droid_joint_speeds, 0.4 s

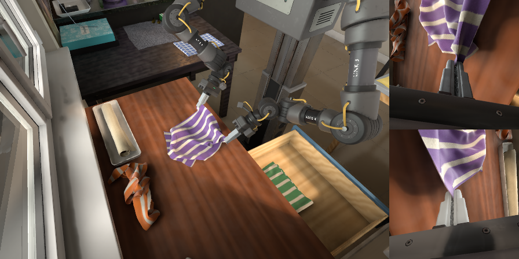R joints 63 -3 -147 106 -38 -86 100, 370 -68 875, 71 19 -68, 70 -2 72, 2. L joints 18 39 -97 110 53 -49 -46, 378 178 874, 70 -18 -69, -70 3 -72, 3. Torso joints 940. Camera 783 602 1606, -32 -57 -76, -86 51 -1

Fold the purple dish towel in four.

[-0.22, -0.05, -0.03, -0.16, -0.09, -0.12, 0.06, 1.00, -0.17, -0.09, -0.03, -0.17, 0.23, 0.18, -0.12, 0.95, 0.000]
